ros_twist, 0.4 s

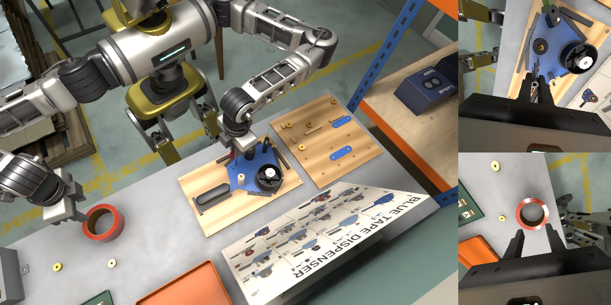R 264 -406 1005, 0 0 -100, -96 29 0, 44. L 364 11 971, -1 -2 -100, 100 -2 -1, 13. Base. Camera 653 -209 1659, -38 26 -89, 61 79 -3

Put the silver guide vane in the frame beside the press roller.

right_twist: {linear: {x: 0.000, y: 0.000, z: 0.000}, angular: {x: 0.00, y: 0.00, z: 0.00}}
right_gripper: {position: 0.044}
left_twist: {linear: {x: 0.000, y: 0.000, z: -0.014}, angular: {x: 0.00, y: 0.00, z: 0.00}}
left_gripper: {position: 0.008}
cmd_vel: {linear: {x: 0.000, y: 0.000}, angular: {z: 0.000}}
